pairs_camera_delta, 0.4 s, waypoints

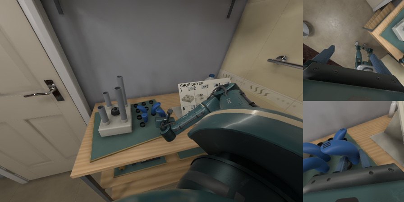R 77 100 686, -1 -26 96, 100 -1 1, 34. L -510 39 36, 0 81 58, 75 -38 53, 110. Base. Head -41 36. Camera 548, 0 -81 -58

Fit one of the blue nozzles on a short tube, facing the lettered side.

R: position x=-57 y=-150 z=-30 rotation rx=+0.0 ry=+2.0 rz=+1.3 grip=-5 | L: position x=+0 y=+0 z=+0 | base forward=+0 left=+0 turn_left=+0.0
